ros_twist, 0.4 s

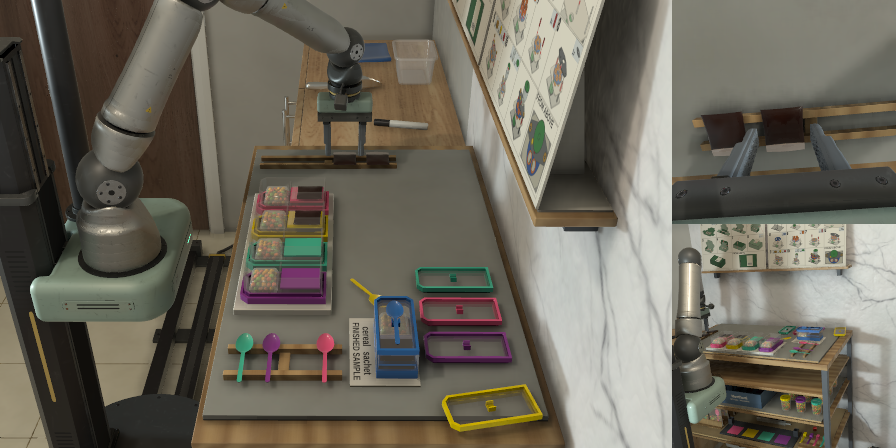R 461 259 47, 0 0 -100, -100 0 0, 58. Base. Camera 458 -1236 799, -1 85 -53, 100 1 0

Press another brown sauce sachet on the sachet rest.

twist: {linear: {x: 0.002, y: -0.001, z: -0.038}, angular: {x: 0.00, y: 0.00, z: 0.03}}
gripper: {position: 0.043}
cmd_vel: {linear: {x: 0.000, y: 0.000}, angular: {z: 0.000}}
